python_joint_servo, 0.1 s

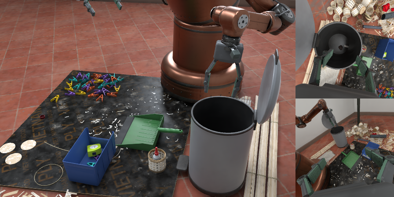R joints 48 52 -19 107 -76 71 -57, 569 -51 601, -7 84 -54, 100 9 1, 138. L joints -6 43 37 126 52 -98 -134, 414 615 439, 18 6 -98, 70 -71 9, 90. Torso joints 11. Camera 1107 1324 1055, -39 -73 -56, -87 50 -4
right.servo_j([0.843, 0.905, -0.333, 1.874, -1.333, 1.241, -1.000])
right.gripper.move(0.138)
left.servo_j([-0.102, 0.745, 0.639, 2.199, 0.908, -1.710, -2.340])
left.gripper.move(0.090)
torso.move(0.011)

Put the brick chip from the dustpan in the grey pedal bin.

left.servo_j([-0.109, 0.746, 0.655, 2.219, 0.909, -1.713, -2.335])
